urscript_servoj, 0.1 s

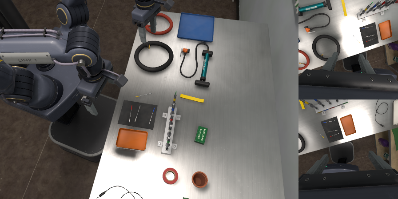R joints -21 13 1 88 -19 87 24, 415 -162 337, 0 0 -100, 0 -100 0, 110. L joints -17 14 3 90 -17 76 11, 445 149 316, 10 -10 -99, -21 -98 7, 57. Torso joints 525. Camera 679 -419 939, -18 44 -88, 93 37 -1
servoj([-0.3654, 0.2212, 0.0190, 1.5339, -0.3275, 1.5259, 0.4222]) # right
rq_move(0) # right
servoj([-0.2965, 0.2368, 0.0475, 1.5764, -0.2930, 1.3277, 0.1907]) # left
rq_move(122) # left
set_torso([0.525])

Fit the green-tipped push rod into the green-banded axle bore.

servoj([-0.2355, 0.2931, 0.0875, 1.5772, -0.2285, 1.1406, -0.0602]) # left
rq_move(203) # left
